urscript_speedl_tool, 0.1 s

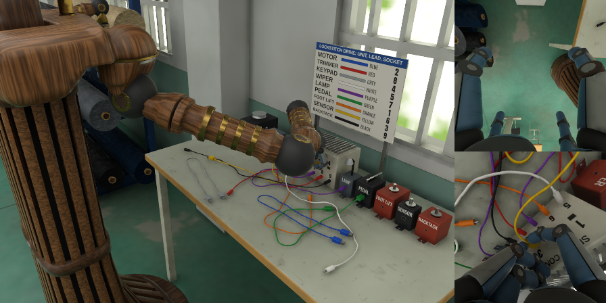R 341 751 1356, 35 90 25, 74 -43 52, 0, tips 0 33 124, 14 -8 166, -1 -29 69, -14 -8 167. L -582 478 1860, 0 100 0, 99 0 -14, 195, tips 0 110 179, 110 0 179, 0 -110 179, -110 0 179. Base. Camera 1640, -1 45 89, 100 2 0

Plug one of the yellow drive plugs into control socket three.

speedl(in_tool([0.003, -0.027, -0.007, 0.00, 0.00, 0.00]), a=5) # right
rq_move(255) # right
set_thumb([0.000, 0.000, 0.000]) # right
set_index([0.000, 0.000, 0.000]) # right
set_middle([0.000, 0.000, 0.000]) # right
set_ring([0.000, 0.000, 0.000]) # right
speedl(in_tool([0.000, 0.000, 0.000, 0.00, 0.00, 0.00]), a=5) # left
rq_move(0) # left
set_thumb([0.000, 0.000, 0.000]) # left
set_index([0.000, 0.000, 0.000]) # left
set_middle([0.000, 0.000, 0.000]) # left
set_ring([0.000, 0.000, 0.000]) # left
set_base([0.000, 0.000, 0.00])
